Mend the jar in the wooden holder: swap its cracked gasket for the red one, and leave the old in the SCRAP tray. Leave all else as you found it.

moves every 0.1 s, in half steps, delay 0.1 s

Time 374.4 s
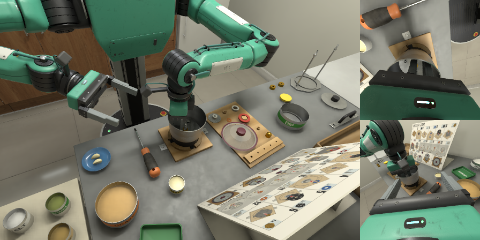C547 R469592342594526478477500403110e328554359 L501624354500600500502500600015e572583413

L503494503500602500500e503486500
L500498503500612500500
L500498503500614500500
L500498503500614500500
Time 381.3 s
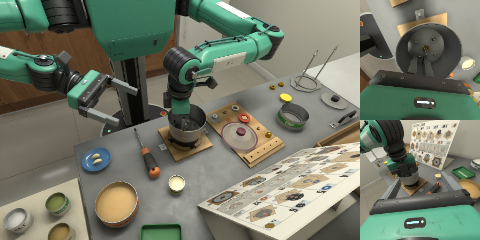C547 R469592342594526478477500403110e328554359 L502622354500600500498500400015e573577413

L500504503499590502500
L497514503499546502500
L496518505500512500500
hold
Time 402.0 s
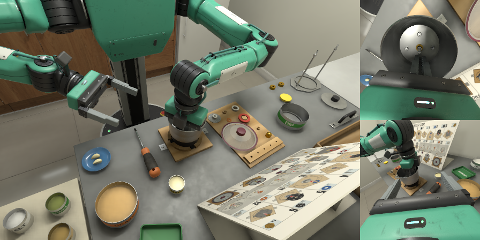C547 R469592341594526478477500403110e328554359 L506625344500600499593500462008e571583411

L500502506503430500500
L500502506500472500500
hold
hold
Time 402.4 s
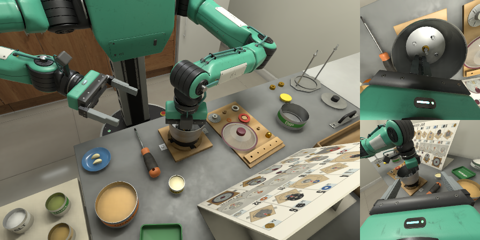C547 R469592342594526478477500403110e328554359 L506625344500600499600500502008e570585411

L500502506502500501510
L500502506502500501507
hold
hold
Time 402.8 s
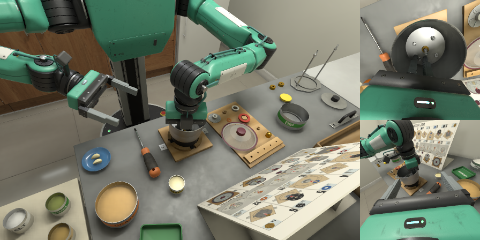C547 R469592342594526478477500403110e328554359 L506625344500600500600500502015e570585411

hold
L500488506
L502478507500506500500
L503480505500546500500
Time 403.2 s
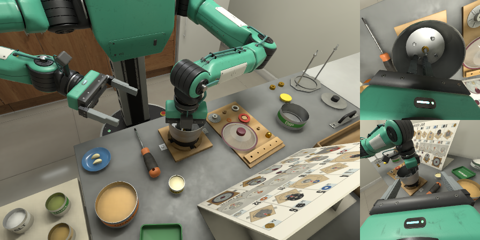C547 R469592342594526478477500403110e328554359 L506625344500600500600500502015e570585411

L502490504500588500500e501482498
L500498503500610500500e500482497
L500498503500614500500
L500498503500616500500
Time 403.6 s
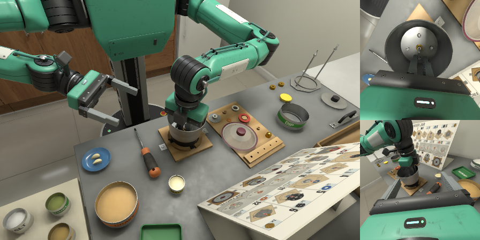C547 R469592342594526478477500403110e328554359 L506623345500600500582500443015e571581411

L500498503500614500500
L500498503500614500500
L500498503499614502500e500486497
L500498503499614502500
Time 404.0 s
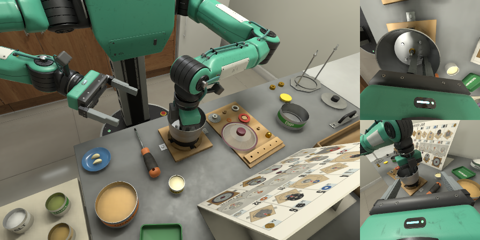C547 R469592342594526478477500403110e328554359 L506623345500600500523500403015e571580411

L503498503500614500500
L502498501500616500500
L500498503500616500500
L500498503500614500500e502492501
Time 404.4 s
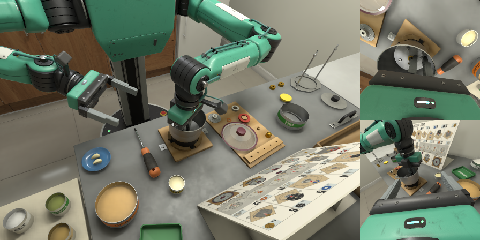C547 R469592342594526478477500403110e328554359 L506623345500600500434500425015e571578411

L500498503500614500500
L500498503500614500500
L500500503500614500500
L500498503499614502500e502494501
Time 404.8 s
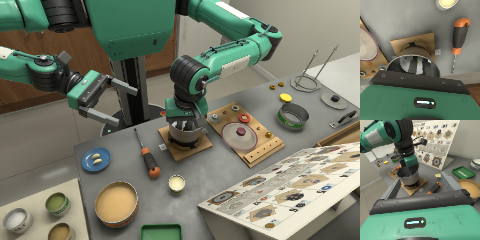C547 R469592342594526478477500403110e328554359 L506623345501600500400501498015e571577411

L500500503500608503500
L502510501500570500500
L500522497
L498516499
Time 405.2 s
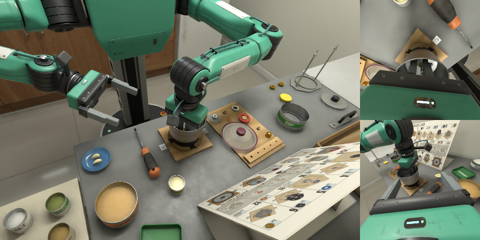C547 R469592342594526478477500403110e328554359 L506624345500600500418500557015e571576411

hold
L500500503500500500485
hold
hold
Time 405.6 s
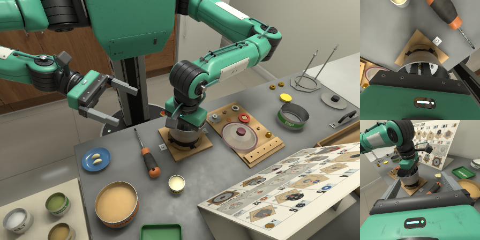C547 R469592342594526478477500403110e328554359 L506625344500600500418500557008e571577411

hold
L500500503500492500500
L500500503500452500500
L500500503500410500500e498504499
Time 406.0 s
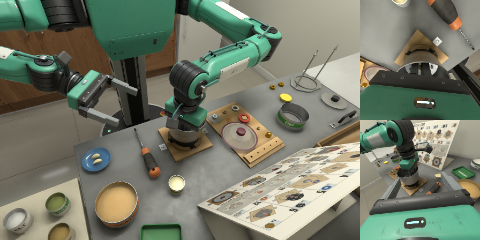C547 R469592342594526478477500403110e328554359 L506625344500600500417500555008e571577411

L500500503500390500500
L502500501500384500500
L502500501500384500500
L503500503500384500500e497504497
